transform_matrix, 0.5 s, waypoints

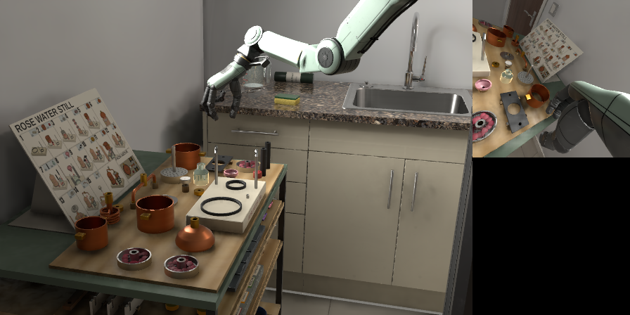R 667 -259 1016, 0 0 -100, 81 58 0, 40, tips 20 26 149, 30 85 150, 8 86 150, -14 48 80. Base. Camera 92 1452 1504, 28 -90 -33, -95 -30 1
matrix: -0.580 0.815 -0.002 0.667 0.815 0.580 0.001 -0.259 0.001 -0.001 -1.000 1.016; gripper: 0.040; thumb: 0.020 0.026 0.149; index: 0.030 0.085 0.150; middle: 0.008 0.086 0.150; ring: -0.014 0.048 0.080
base: 0.000 0.000 0.000

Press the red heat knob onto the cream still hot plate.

matrix: -0.578 0.816 0.001 0.668 0.816 0.578 -0.004 -0.261 -0.003 -0.002 -1.000 1.016; thumb: 0.020 0.027 0.149; index: 0.031 0.085 0.150; ring: -0.014 0.048 0.079
base: 0.000 0.000 0.056
